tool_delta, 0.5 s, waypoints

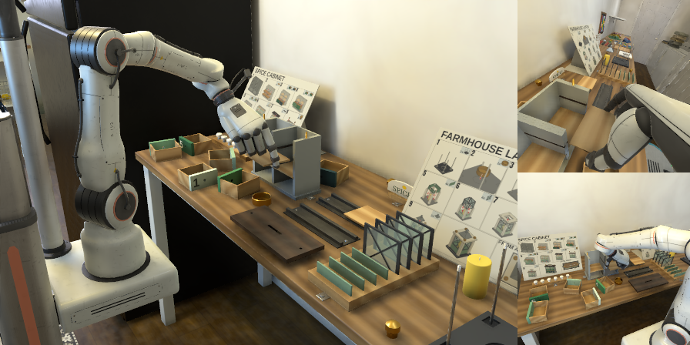R 5 556 1439, 30 94 18, 49 1 -87, 71, tips 21 4 177, 22 129 178, 9 64 89, -14 61 79, -31 59 72. Base. Camera 694, -1 39 92, 100 2 0

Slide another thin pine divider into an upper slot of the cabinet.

R506500504499502501484t502519500i501482500m500499501r500500500l501500500 B500500500
